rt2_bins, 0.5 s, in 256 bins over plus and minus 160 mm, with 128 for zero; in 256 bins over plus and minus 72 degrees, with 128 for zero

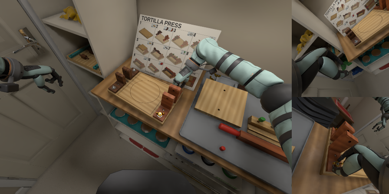R 533 -154 59, 0 0 -100, -45 89 0, 11, tips 13 23 104, 13 56 105, 5 36 62. L 431 337 177, 0 0 -100, -93 36 0, 12, tips 12 -22 104, 13 -57 106, 6 -36 62. Base. Camera 147 2 497, 60 1 -80, 1 -100 0

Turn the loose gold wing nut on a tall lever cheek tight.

0 128 128 128 128 128 128 255 128 135 126 129 120 126 128 128 124 128 128 128 128 128 128 216 128 128 128 128 128 128 128 128 128 128 128 128
